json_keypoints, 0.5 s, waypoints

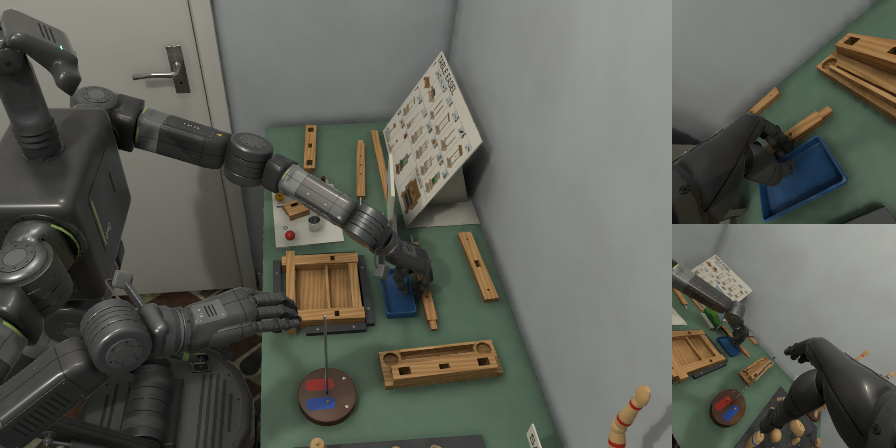R 371 -318 313, 38 18 -91, 83 38 42, 96, tips 15 -12 123, 21 106 124, 4 106 125, -13 107 122, -28 104 102. L 681 -32 23, 1 0 -100, -100 0 -1, 10, tips 15 -35 124, 24 -59 125, 6 -60 125, -10 -40 66, -22 -39 59. Base. Camera 456 -812 1021, 5 71 -71, 100 -8 0
{"right": {"points": [325.6, -339.4, 421.5, 323.2, -339.7, 288.2, 419.0, -295.9, 336.9], "thumb": [14.9, -12.0, 123.1], "index": [21.1, 105.6, 124.2], "middle": [4.0, 106.3, 125.3], "ring": [-12.5, 106.7, 121.6], "little": [-28.1, 104.4, 102.2]}, "left": {"points": [680.1, -32.0, 143.5, 665.8, -32.3, 23.4, 695.6, -32.3, 23.6], "thumb": [15.3, -34.6, 124.0], "index": [23.9, -59.0, 125.4], "middle": [6.1, -59.7, 125.0], "ring": [-9.9, -40.1, 66.0], "little": [-21.6, -39.3, 59.4]}, "base": [0.0, 0.0, 0.000]}

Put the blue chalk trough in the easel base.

{"right": {"points": [324.9, -338.8, 421.5, 322.9, -339.2, 288.2, 418.5, -295.3, 337.1]}, "left": {"points": [683.0, -31.7, 143.4, 671.7, -32.1, 23.4, 694.3, -32.1, 23.4], "thumb": [15.2, -37.9, 123.0], "index": [23.1, -54.8, 124.1], "middle": [6.1, -55.4, 123.8], "ring": [-9.8, -40.2, 66.3], "little": [-21.0, -39.3, 60.0]}, "base": [0.0, 0.2, 0.000]}
